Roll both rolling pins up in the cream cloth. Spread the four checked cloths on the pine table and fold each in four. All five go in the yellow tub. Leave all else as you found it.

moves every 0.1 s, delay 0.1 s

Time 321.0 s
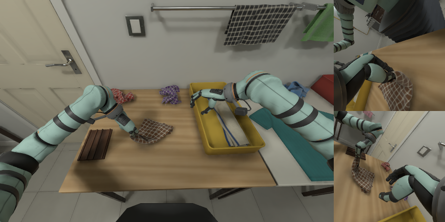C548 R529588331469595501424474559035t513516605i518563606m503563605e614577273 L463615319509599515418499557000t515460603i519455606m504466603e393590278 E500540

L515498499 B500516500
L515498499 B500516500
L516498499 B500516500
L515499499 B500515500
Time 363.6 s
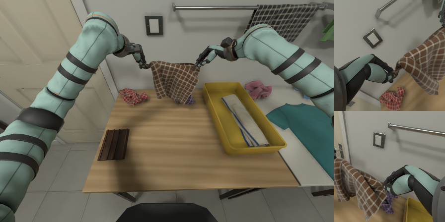C548 R532563368441580507493486599000t514539602i519549605m504543603e606553287 L474563368524596517486520403000t515460603i519455606m504469601e412568300 E500540

hold
hold
hold
hold
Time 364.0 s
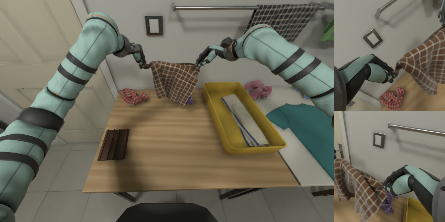C548 R532563368441580507493486599000t514539602i519549605m504543603e606553287 L474563368524596517486520403000t515460603i519455606m504469601e412568300 E500540

hold
hold
hold
hold
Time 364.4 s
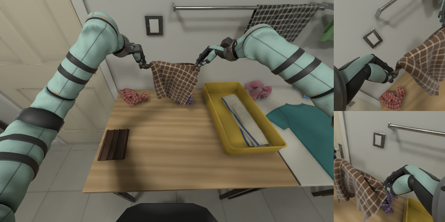C548 R532563368441580507493486599000t514539602i519549605m504543603e606553287 L474563368524596517486520403000t515460603i519455606m504469601e412568300 E500540

hold
hold
hold
hold
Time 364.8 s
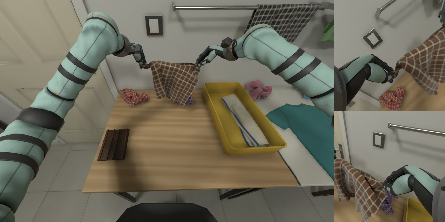C548 R532563368441580507493486599000t514539602i519549605m504543603e606553287 L474563368524596517486520403000t515460603i519455606m504469601e412568300 E500540

hold
hold
hold
hold
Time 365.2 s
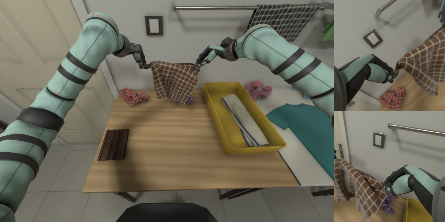C548 R532563368441580507493486599000t514539602i519549605m504543603e606553287 L474563368524596517486520403000t515460603i519455606m504469601e412568300 E500540

hold
hold
hold
L499499499503505506500e504502501
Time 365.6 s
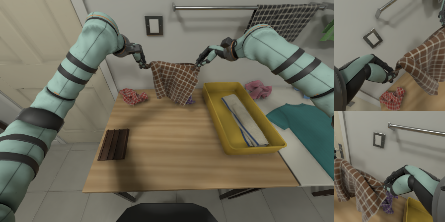C548 R532563368441580507493486599000t514539602i519549605m504543603e606553287 L474563368524596517486520403000t515460603i519455606m504469601e412568300 E500540

L500499499505510512500
L501500498505512514500
L501499498505512514500
L500499498505512514500
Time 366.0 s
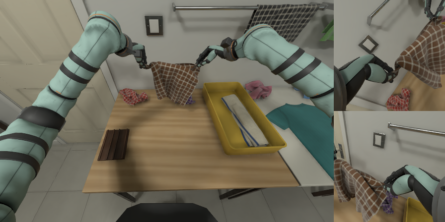C548 R532563368441580507493486599000t514539602i519549605m504543603e606553287 L475563368511597520469523408000t514460603i519455606m504469601e413567300 E500540

L499500498505512514500
L499500498505512514500
L500499497506513514500
L500499497506513515500
